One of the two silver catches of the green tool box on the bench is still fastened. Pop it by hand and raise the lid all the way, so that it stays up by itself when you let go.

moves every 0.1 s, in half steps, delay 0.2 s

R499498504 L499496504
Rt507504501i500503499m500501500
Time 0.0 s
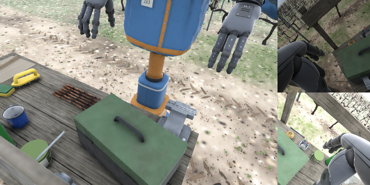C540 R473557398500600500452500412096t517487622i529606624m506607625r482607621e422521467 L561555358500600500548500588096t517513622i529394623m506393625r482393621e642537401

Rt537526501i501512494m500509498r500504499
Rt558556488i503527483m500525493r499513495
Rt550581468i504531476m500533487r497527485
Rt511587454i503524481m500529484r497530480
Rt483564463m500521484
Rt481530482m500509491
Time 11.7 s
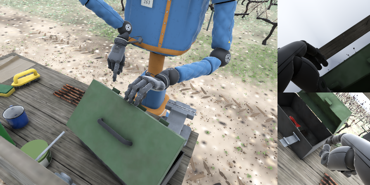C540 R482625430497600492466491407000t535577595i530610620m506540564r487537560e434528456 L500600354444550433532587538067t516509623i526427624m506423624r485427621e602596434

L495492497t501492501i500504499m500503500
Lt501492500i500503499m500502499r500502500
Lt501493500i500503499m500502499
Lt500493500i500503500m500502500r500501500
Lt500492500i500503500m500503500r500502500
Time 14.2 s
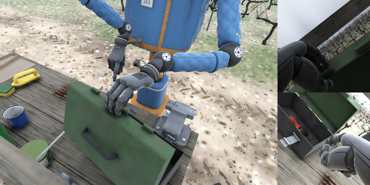C540 R482625430497600492466491407000t535577595i530610620m506540564r487537560e435528456 L488595340458576451550565558031t517477623i526429624m506429624r485429621e593577404

L467502461495500505500m500501501
L467504461493500505500
L469506463493498505500r500501500
L470508467495498505500t500504500i500497500m500497499r500498500
L475508472496500503500t500507500i501492500m500493499r499493500
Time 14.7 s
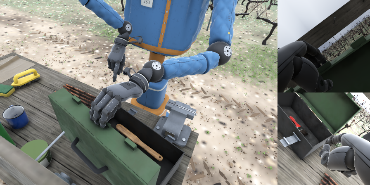C540 R482625430497600492466491407000t535577595i530610620m506540564r487537560e435528456 L478596329455572447547570555031t517477624i526429624m506429625r485428621e579576404

L480508477496500503500t500503500i500496500m500497500r500497500
L485504482t500506500i501493500m500494500r499494499
L490504490t500503500i500498500m500497500r500497499
L495500495t500508500i501493500m500492500r499493500
L498496498t500503500i500499500m500498500r500499500
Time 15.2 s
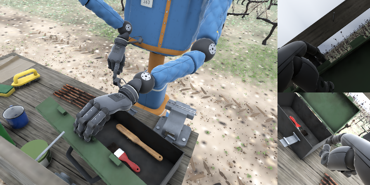C540 R482625430497600492466491407000t535577595i530610620m506540564r487537560e435528456 L472599321453570445545572553045t517483624i526421625m506422625r485421621e567574406

L500490500t500507500i501495500m500494500r500495500
L503486504t500503500i500499500m500498500r500499500
L508482509t500507500i501493500m500493500r499493500
L515480516t500511500i501489500m500489500r499490500
L528484530t500516500i501485500m500485500r499487500
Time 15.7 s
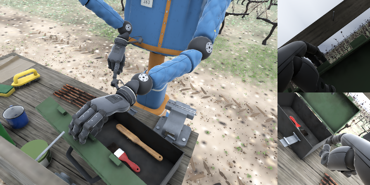C540 R482625430497600492466491406000t535577595i530610620m506540564r487537560e435528456 L471598320453569445545572553058t516491624i527416625m506416625r484415621e567573405

L539486546t500517498i502484499m500483500r499484500
L552488562t501512498i501489499m500487500r499488500
L562492574i501494499r499492500
L567496579e588530525
L570498581e583528532
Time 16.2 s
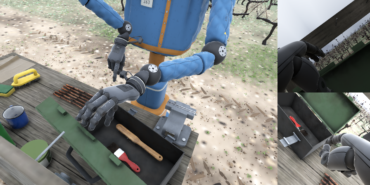C540 R482625430497600492466491407000t535577595i530610620m506540564r487537560e435528456 L481595332454569445545572553096t517512622i529395624m506394625r482395621e588579406

L569500579e581520534
L564500574e573514533
L552500562e558510530
L536500544e541506523
L518498523e520502511
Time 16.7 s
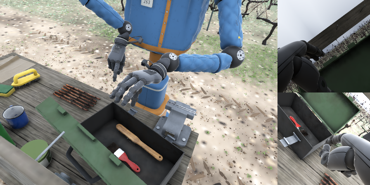C540 R482625430497600492466491407000t535577595i530610620m506540564r487537560e435528456 L499595353453569445545572553096t517513622i529395624m506393625r482393621e609584415

L505498507e504500501
Le498500498
hold
hold
hold
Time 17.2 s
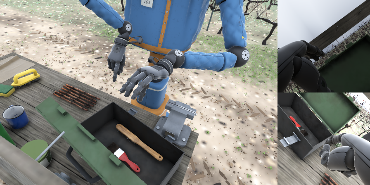C540 R482625430497600492466491406000t535577595i530610620m506540564r487537560e435528456 L503595357454569445545572553096t517513622i529395624m506393625r482393621e612585416

hold
hold
hold
hold
hold
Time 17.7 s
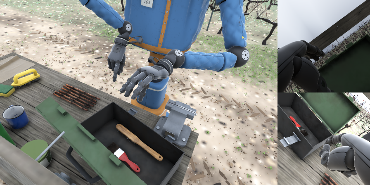C540 R482625430497600492466491406000t535577595i530610620m506540564r487537560e435528456 L503595357454569445545572553096t517513622i529395624m506393625r482393621e612585416

hold
hold
hold
hold
hold
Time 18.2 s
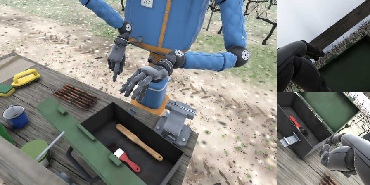C540 R482625430497600492466491406000t535577595i530610620m506540564r487537560e435528456 L503595357454569445545572553096t517513622i529395624m506393625r482393621e612585416

done
